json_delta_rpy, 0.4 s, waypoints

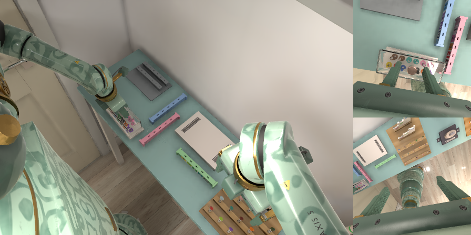R 397 -107 368, 0 0 -100, 0 -100 0, 110. L 302 370 82, 21 4 -98, 19 -98 0, 50. Base. Camera 211 -181 932, 25 43 -87, 88 -48 1

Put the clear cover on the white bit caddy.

{"right": {"position": {"x": 0.2, "y": 0.3, "z": 0.0}}, "left": {"position": {"x": -7.3, "y": -0.6, "z": 46.0}}}
